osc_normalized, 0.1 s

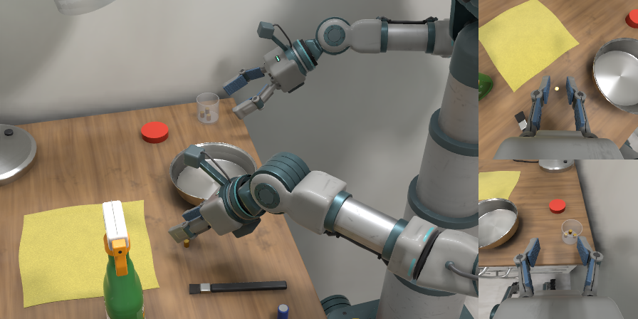R 315 -280 57, 86 -4 -52, -5 -100 0, 67. L 481 8 46, 49 -50 -71, -72 -70 0, 30. Camera 664 823 870, -24 -73 -64, -96 29 2

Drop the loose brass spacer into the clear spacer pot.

[0.000, 0.000, 0.000, 0.000, 0.000, 0.000, -0.41, -0.001, 0.002, -0.012, 0.000, 0.000, 0.000, 0.38]
